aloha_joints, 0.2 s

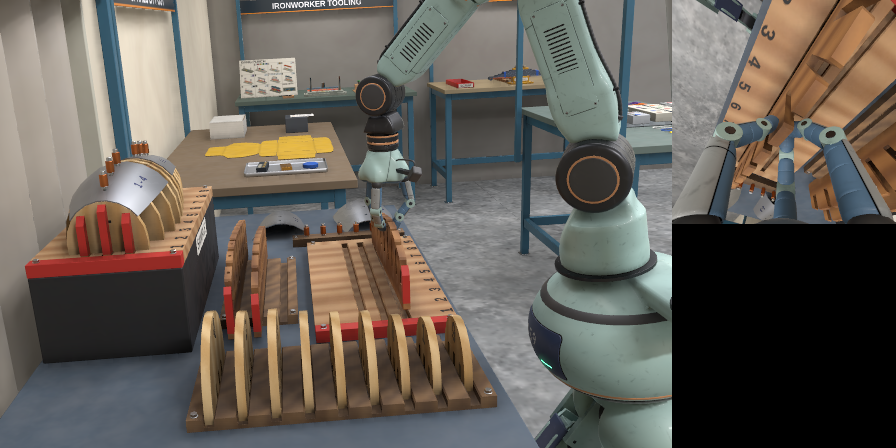R joints 29 4 126 3 42 -31, 300 -182 134, -1 -3 -100, 100 0 -1, 5, tips 0 -15 146, 5 7 143, -5 7 143. Torso joints 262. Base. Camera 489 1104 517, -7 -96 -28, -100 9 -5
[0.510, 0.075, 2.194, 0.054, 0.738, -0.549, 0.04, 0.000, -0.015, 0.146, 0.005, 0.007, 0.143, -0.005, 0.007, 0.143, 0.262, 0.000, 0.000, 0.000]

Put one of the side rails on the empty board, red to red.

[0.510, 0.084, 2.202, 0.051, 0.721, -0.545, 0.21, 0.000, 0.017, 0.124, -0.024, -0.013, 0.115, 0.021, -0.013, 0.116, 0.262, 0.000, 0.000, 0.000]
